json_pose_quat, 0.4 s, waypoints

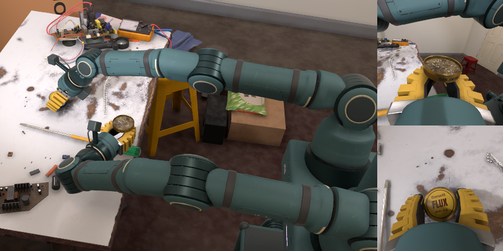R 863 -281 22, 59 -5 -80, -8 -100 0, 55. L 618 -116 104, -41 -91 0, -91 41 0, 10. Camera 425 721 965, 2 -72 -70, -99 -13 10
{"right": {"position": [0.863, -0.281, 0.022], "rotation": [0.013, 0.949, -0.040, 0.314], "gripper": 0.055}, "left": {"position": [0.618, -0.116, 0.104], "rotation": [0.595, 0.384, -0.595, 0.381], "gripper": 0.010}}

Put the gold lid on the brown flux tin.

{"right": {"position": [0.849, -0.272, 0.133], "rotation": [0.003, 0.950, -0.008, 0.313], "gripper": 0.044}, "left": {"rotation": [0.594, 0.383, -0.595, 0.382]}}
